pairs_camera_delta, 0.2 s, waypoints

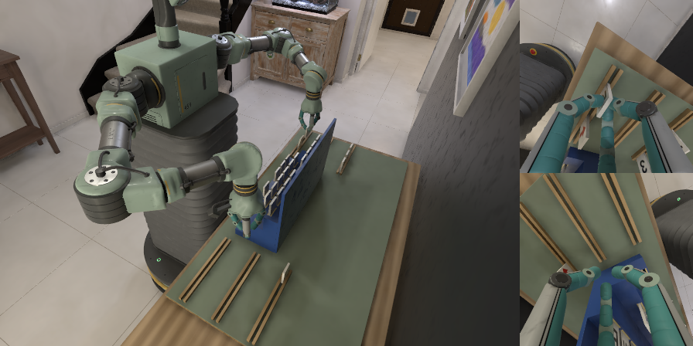R -35 152 811, 0 76 65, -3 -65 76, 19, tips 0 -18 146, 16 9 147, -15 8 146. L 223 -206 1343, 0 76 65, 86 -34 39, 2, tips 0 9 145, 11 -5 146, -6 -1 145. Base. Camera 804, 4 -74 -67

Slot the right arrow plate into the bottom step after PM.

R: position x=+50 y=+51 z=-19 rotation rx=-0.2 ry=-0.3 rz=-0.3 grip=+1 thumb thumb_x=+0 thumb_y=+1 thumb_z=-1 index index_x=+0 index_y=+0 index_z=+0 middle middle_x=+0 middle_y=+0 middle_z=+0 | L: position x=-23 y=-14 z=-43 rotation rx=-0.1 ry=-0.2 rz=-0.3 grip=-2 thumb thumb_x=+0 thumb_y=-9 thumb_z=-5 index index_x=-17 index_y=+9 index_z=-10 middle middle_x=+15 middle_y=+6 middle_z=-10 | base forward=+0 left=+0 turn_left=+0.0
